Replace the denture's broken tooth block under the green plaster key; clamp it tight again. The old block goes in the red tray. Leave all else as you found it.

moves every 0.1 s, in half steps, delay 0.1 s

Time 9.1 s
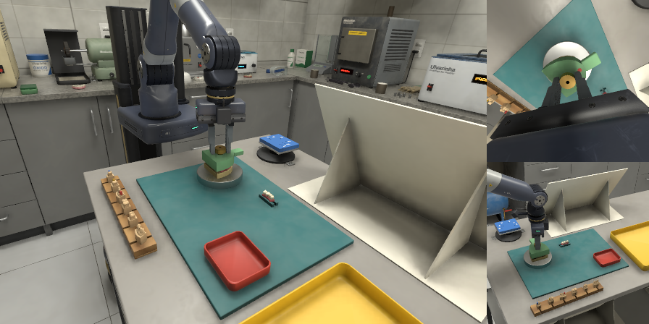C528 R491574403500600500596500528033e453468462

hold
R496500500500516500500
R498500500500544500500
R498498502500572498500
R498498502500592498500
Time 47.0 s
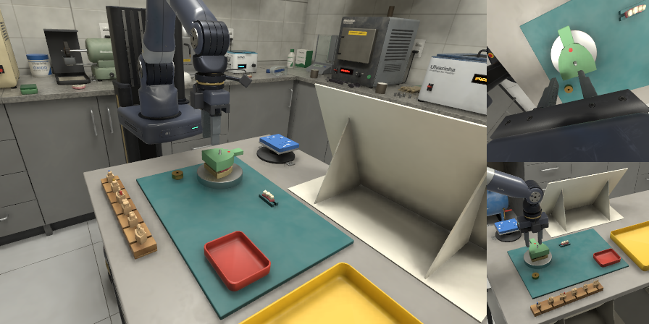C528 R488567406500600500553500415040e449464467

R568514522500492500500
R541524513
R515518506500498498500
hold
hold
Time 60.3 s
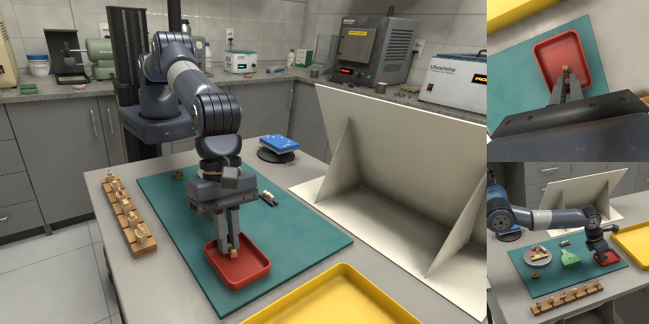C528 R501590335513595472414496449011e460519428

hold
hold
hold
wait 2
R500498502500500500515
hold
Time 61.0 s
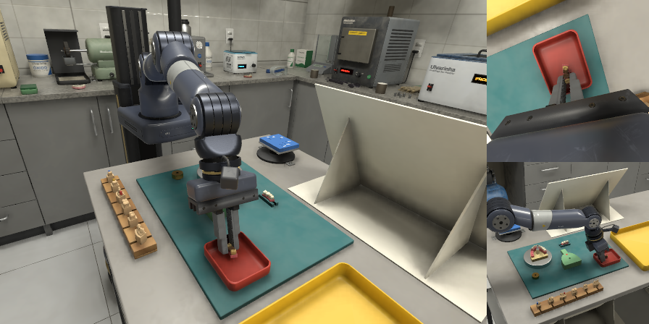C528 R501590335513595472414496449012e460519428

hold
hold
hold
hold
R498476502
R501452506500498500503
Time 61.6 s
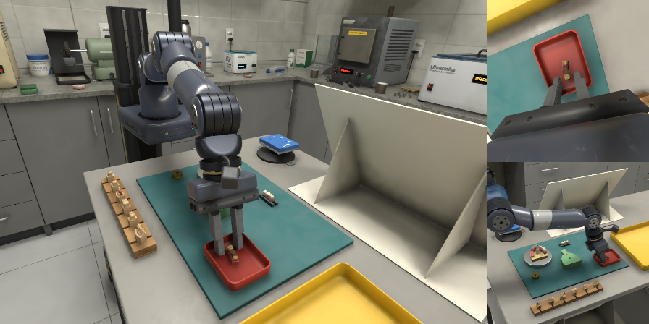C528 R501590335513595472414496448026e460519428

R512438530500494502500
R523442559503490506500
R535460589513488510500
R541488610523488513500
R544500618526488515500
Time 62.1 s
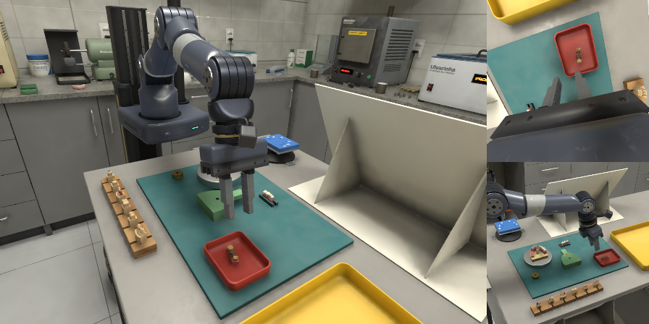C528 R506577347511597476418495443029e462504434

R544500616526488515500
R541504610523488511500
R538512601519488508500
R524522565511492505500
R510532530504494502500
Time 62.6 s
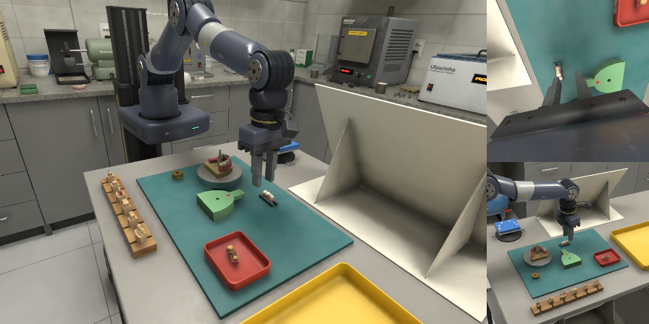C528 R518578377501600498426499433029e470497444

R501524510
hold
R498498500500500498500
hold
R498500500
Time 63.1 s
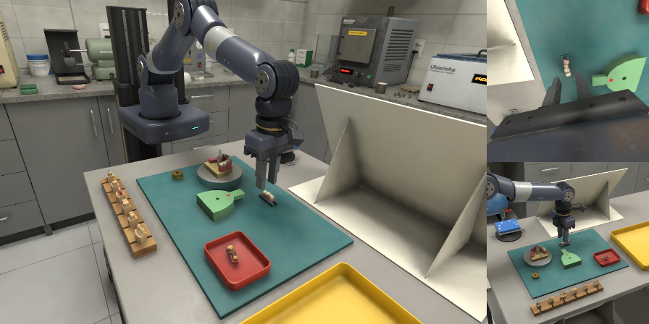C528 R520583380500600500428500431029e472497445

R500510500500504500500
R500520498500506500500
R500520498500504500500
R498518500
R498518502
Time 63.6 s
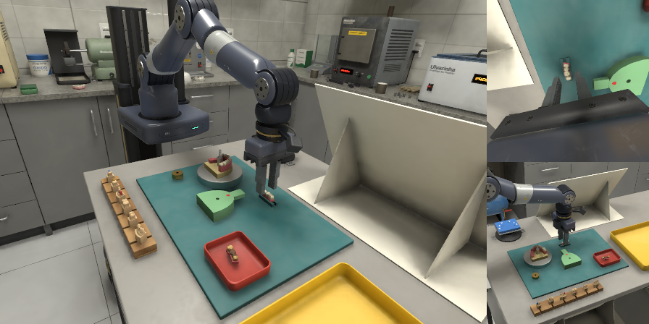C528 R520586380500600500426500433029e472499444

R498514502
R498506500
hold
hold
R498498502500500500471
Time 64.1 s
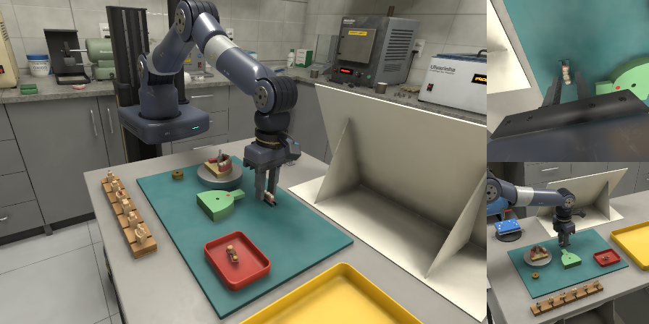C528 R520590380500600500426500433029e473501443

hold
hold
hold
hold
hold
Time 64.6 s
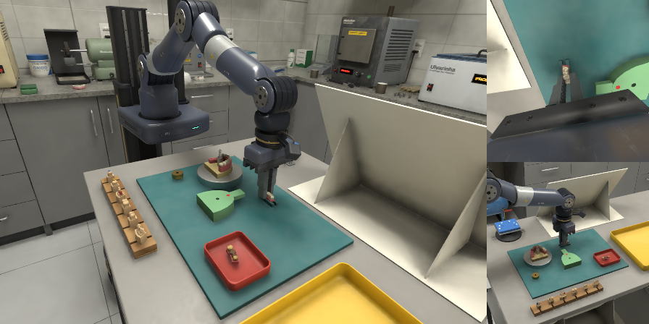C528 R520589380500600500426500433011e473501443

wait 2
R500486500500498498500
R500468500500492498500
R498444502500476500500
R494426503500460502500
R480414514500442500500
R462416528500430500500
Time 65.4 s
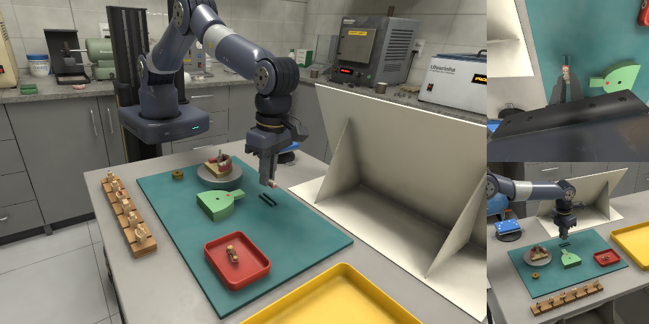C528 R520578380500600500438500421011e471496445

R436440545500426500500
R414466560500426502500
R405488567500430502500
R403496569500432500500
R405502569500432500500
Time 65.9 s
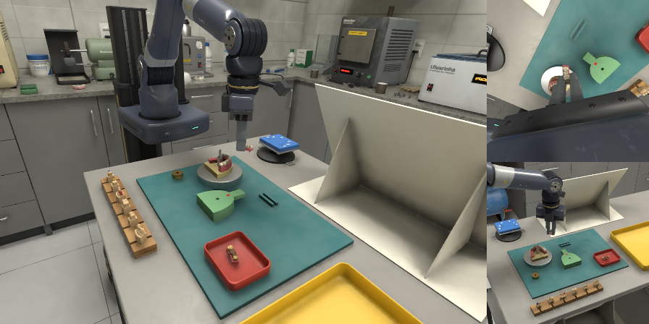C528 R502565393500600500502500400011e458474458

R412510564500436502500
R443530541500460502500
R475546519
R497544508502498500500
R503532504
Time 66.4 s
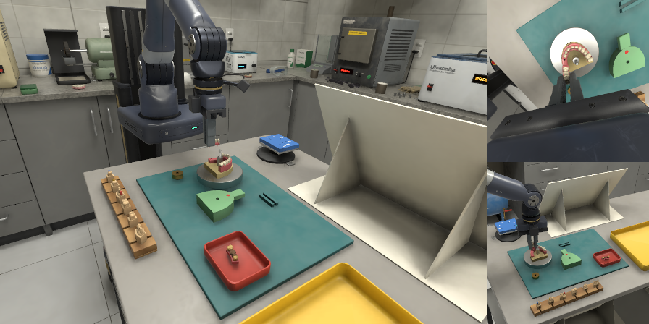C528 R484572407500600500544500410011e449464466

R502516502
hold
hold
R498500500
R500504500
R500506502
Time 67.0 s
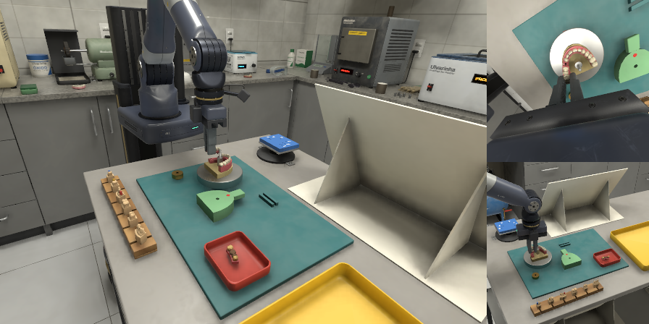C528 R484576407501600500544500410011e450466464

R500508502
R500508502
R500508500
R500508500
R498510502
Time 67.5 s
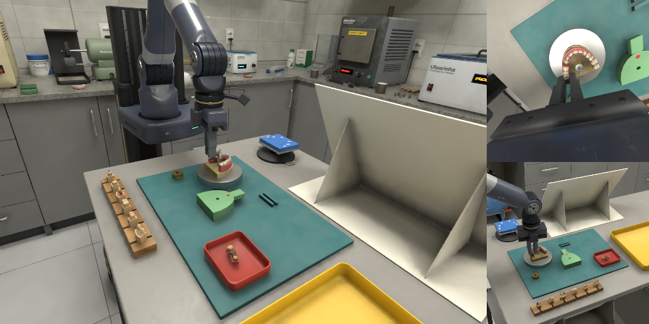C528 R485578407501600500544500410011e451467463

R498510502
R498498500
R498498502
hold
R500500502
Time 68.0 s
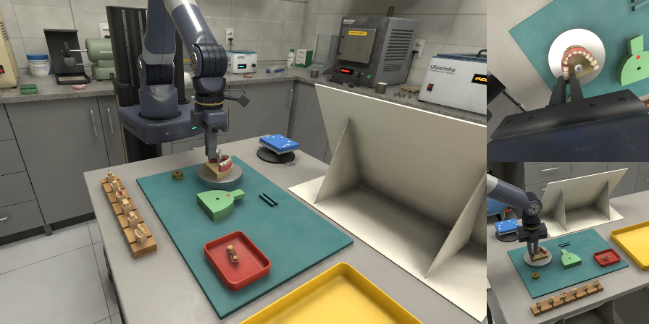C528 R485579407501600500544500410011e451467463

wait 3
R498500502
R498502502
R498504500
R498504500500500502500
hold
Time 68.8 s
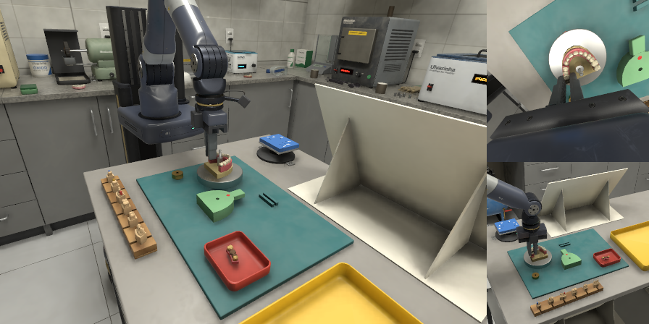C528 R485580407501600500544500410011e451467462

R498502500
hold
R498502500
R498504500
R498504500
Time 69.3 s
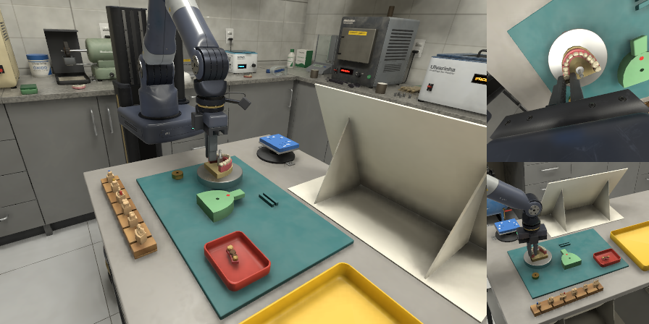C528 R485580407500600500544500410011e452468462

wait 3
R498504500
hold
R496504500
hold
R496504501
R498504502
hold
R500504502
hold
R502504500
R500504498
hold
R500502498
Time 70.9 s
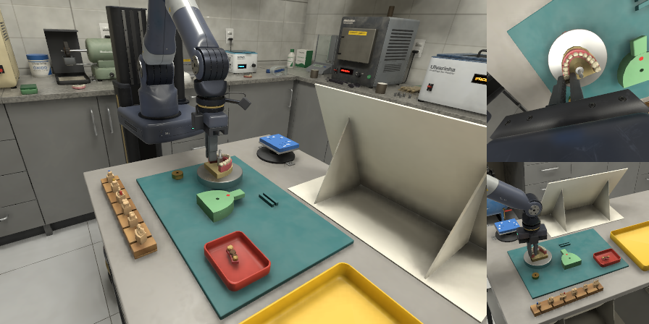C528 R485580407500600500544500410011e452468462

R499502496
R497504496
R494504497
R494504497498500500500
R492502497
R492504499
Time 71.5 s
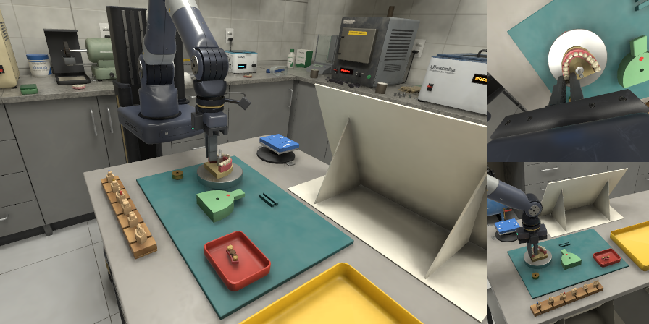C528 R485580407501600501544500410011e452468462

hold
R492504501
R496504501
R498504502
R500504504
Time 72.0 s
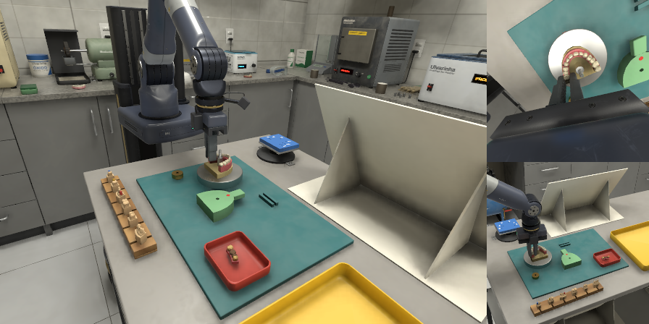C528 R485580407501600500544500410011e451467462

hold
R502504502
hold
hold
hold
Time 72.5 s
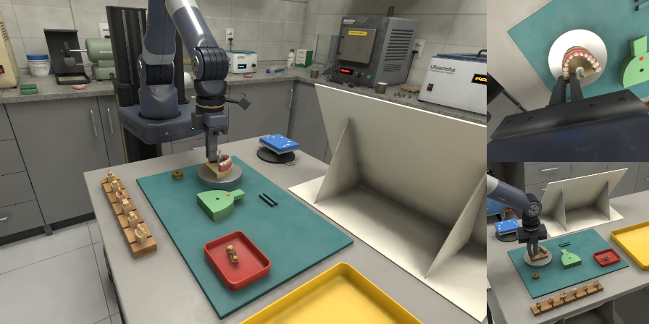C528 R485580407500600500544500410011e452468462

hold
R501502504
R503504504
R503504504
R505504505
hold
R509504505
R506504503
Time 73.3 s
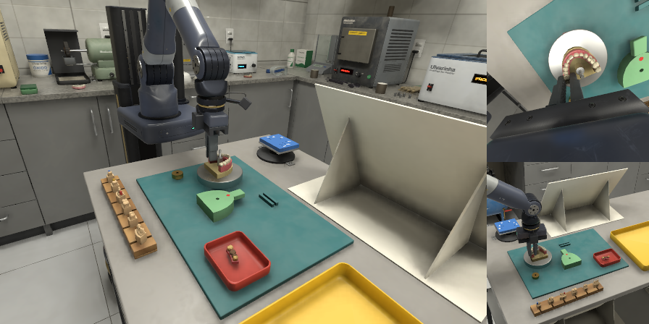C528 R485580407500600500544500410011e452468462

R504504500
R502504500500500500500
R500502500
R498500500
R496496500
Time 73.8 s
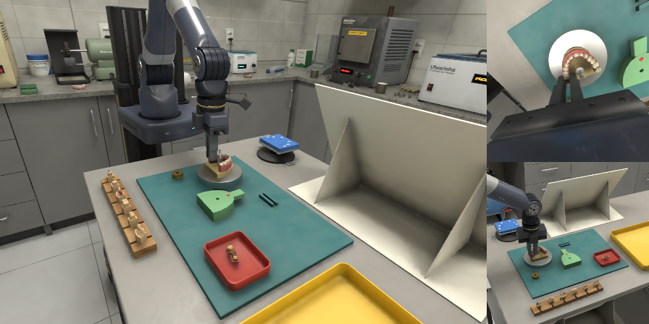C528 R485580407499600500544500410011e452468462

hold
R498500502
R498504502
R498504502
R498504500
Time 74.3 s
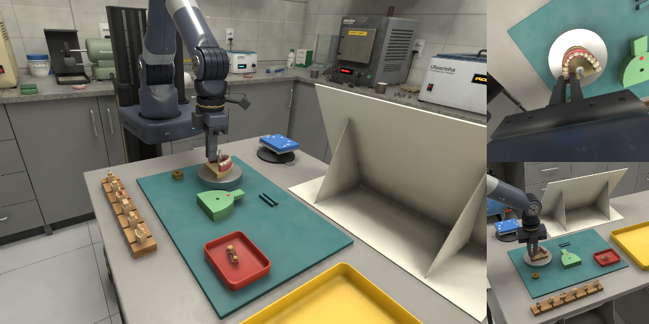C528 R485580407500600500544500410011e452468462

hold
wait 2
R500504498
R499504496
R499504494
hold
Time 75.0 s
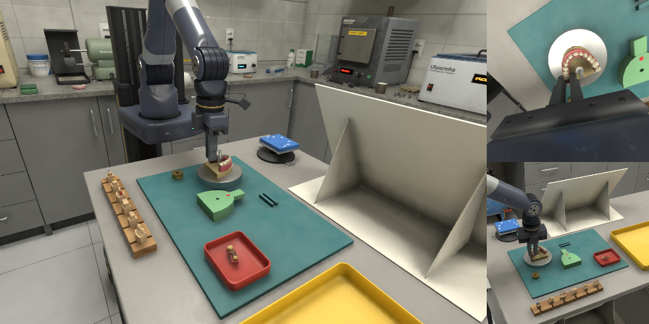C528 R485580407500600500544501410011e452468462

R497504494
R495504491
hold
R495502495
R496502500500498500500
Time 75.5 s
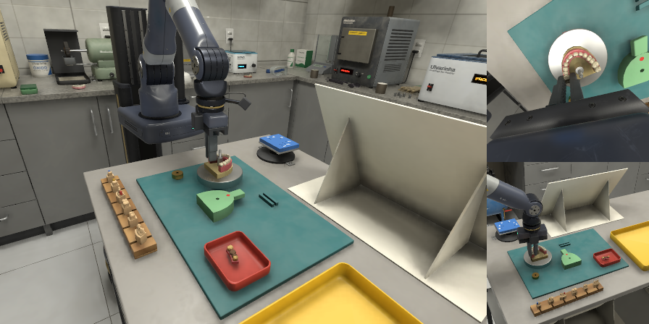C528 R485580407500600501544501410011e452468461

R498502502
R498500502
R500498504500500500500
R500496504
R500498502
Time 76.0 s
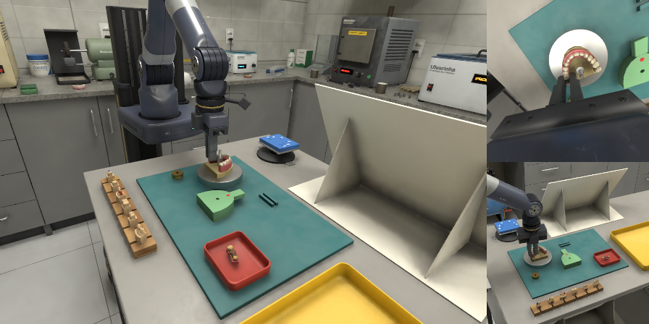C528 R485580407500600501545501410011e452468462

R500502502
R500504502
R500504502
R500506502500502500500
hold
R501504506
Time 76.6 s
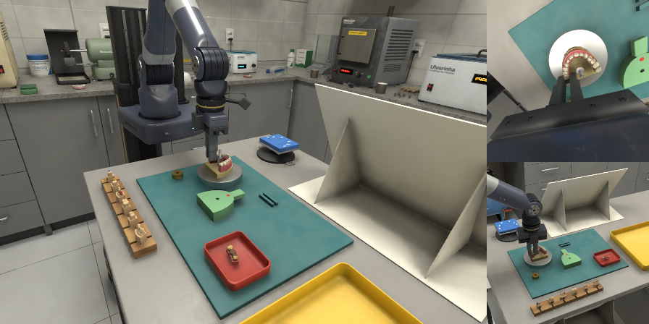C528 R485580407500600501544501410011e452468462

R503504506
R503504504
R502504502
R501504504
hold
R500504504
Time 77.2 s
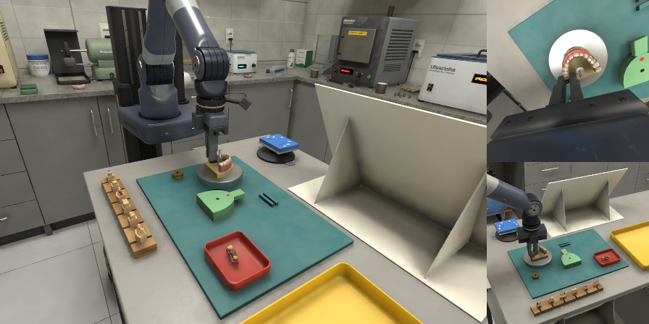C528 R485580407500600501544501410011e452468462

hold
R498504504
R495504505
R495504507
R497504510
hold
R495504509
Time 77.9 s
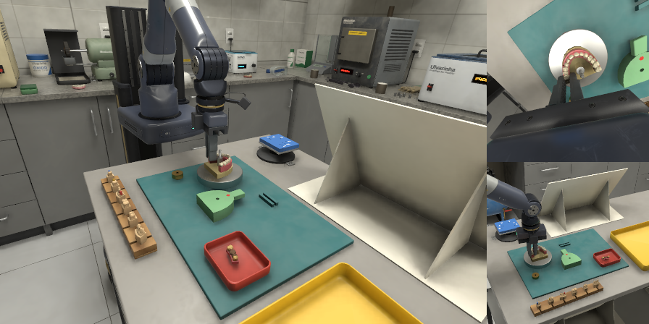C528 R485580407500600500543500410011e452467462

R495504507504500500500
R495504505504502500500
R498506502
R498504500502502500500
R500504498502502500500
hold
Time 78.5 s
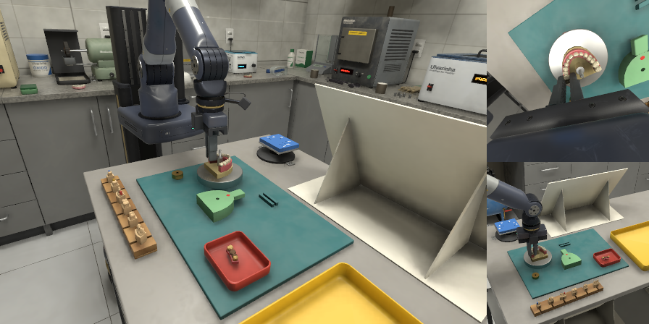C528 R485580407500600501542501409011e452468462

hold
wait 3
R500504498
R500504498500504500500
hold
R500504498498500500500
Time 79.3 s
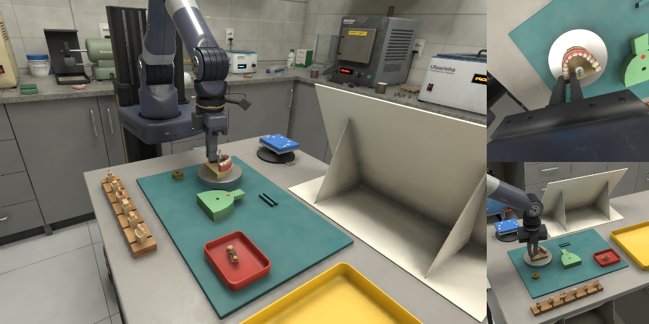C528 R485580407500600502540502409011e452468461

R502504498498496500500
R502504496500494500500
R500504496500498498500
R500504498498506498500
R502504498498508500500
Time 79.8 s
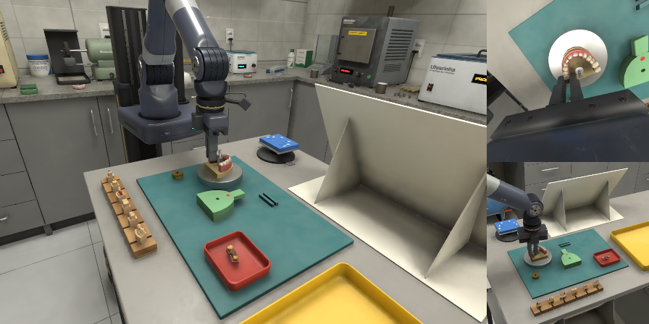C528 R485580407500600502542502409011e452468461

R502502496
R500504496500496500500
R500504496498492498500
R502504496498496498500
R500502496498504500500
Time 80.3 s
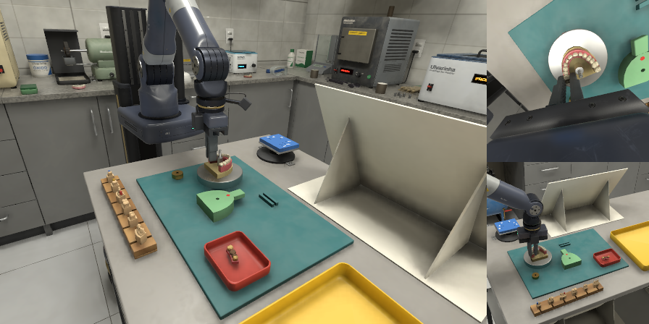C528 R485580407500600502543502410011e452468461

R500504498500508500500
hold
R502504498498498498500
R502502498498494498500
hold
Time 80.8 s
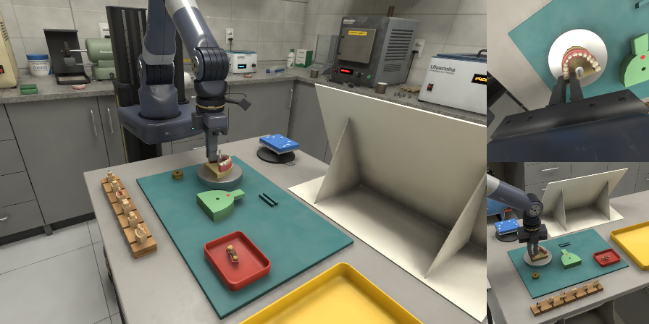C528 R485580407500600502542502409011e452468461

R502504498500502500500
R504504499500506500500
hold
R504504499498500498500
R504504497498496498500
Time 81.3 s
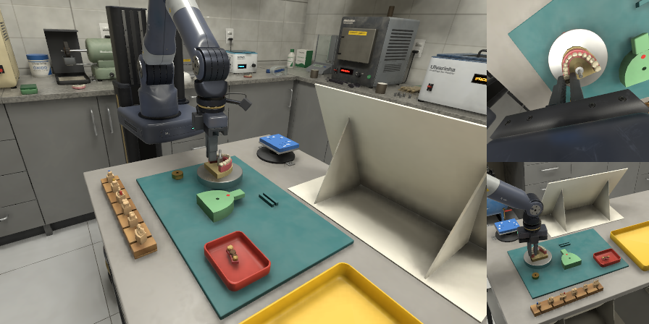C528 R485580407499600502541502409011e452468461

R505504495498494498500
R505502495500500498500
R504504497498506498500
R502502496498506498500
R500498498
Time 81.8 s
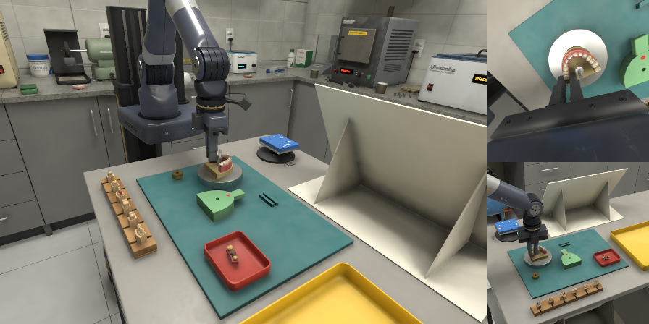C528 R485580407500600502541502409011e452468461

R498496500498500500500
R498496500498496500500
R498500502
R498504502
R498506502
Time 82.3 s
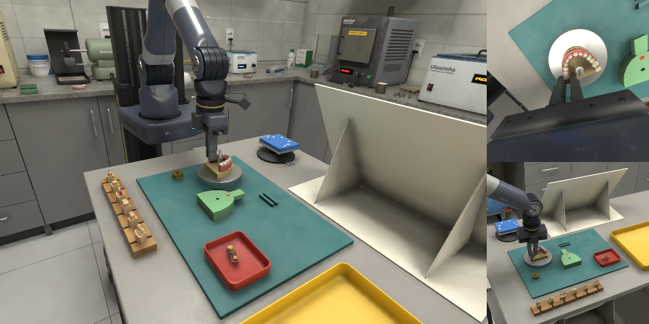C528 R485580407500600501542501409011e452468462

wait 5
R496504501500498500500
R496504501500494500500
R496504503500492500500
R495504505
R495504505502502500500
